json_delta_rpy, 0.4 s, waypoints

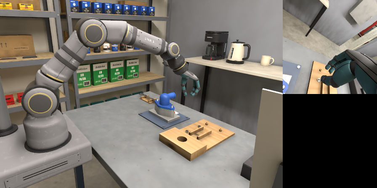R 622 -138 977, 0 -1 -100, 89 -46 0, 18, tips 13 24 104, 17 54 105, 3 55 105. Base. Camera -43 -661 1266, 57 75 -34, 80 -60 2

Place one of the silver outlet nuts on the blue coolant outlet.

{"arm": {"position": {"x": 17.6, "y": -69.8, "z": -100.7}, "rotation": {"roll": 0.2, "pitch": 0.1, "yaw": 13.0}, "grip": 0.27, "thumb": {"thumb_x": 0.2, "thumb_y": -2.5, "thumb_z": 0.4}, "index": {"index_x": 0.0, "index_y": 2.4, "index_z": 0.5}, "middle": {"middle_x": 0.0, "middle_y": 1.3, "middle_z": -0.1}}}
